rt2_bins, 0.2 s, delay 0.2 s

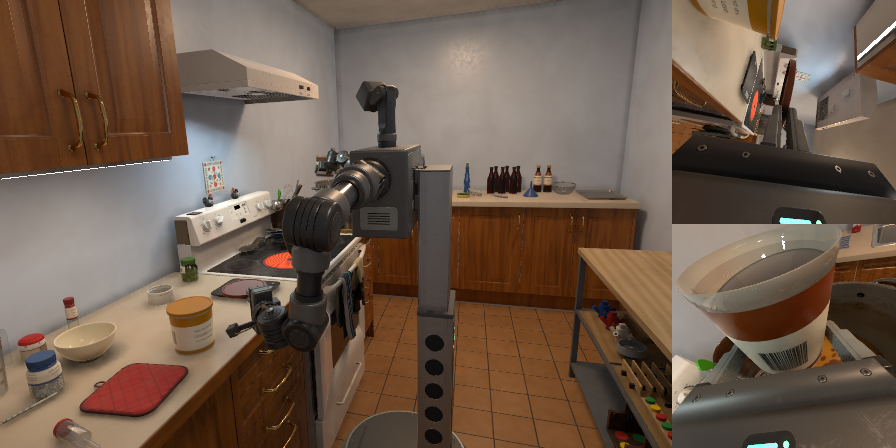R 593 -889 1271, 49 -78 -39, -86 -50 -9, 106. L 334 469 1077, 71 -70 0, 0 0 100, 8. Base. Camera -212 1351 1495, 31 -92 -22, -95 -31 -4

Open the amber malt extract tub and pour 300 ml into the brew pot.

0 134 132 129 141 104 127 30 128 128 128 128 128 128 255 128 128 128
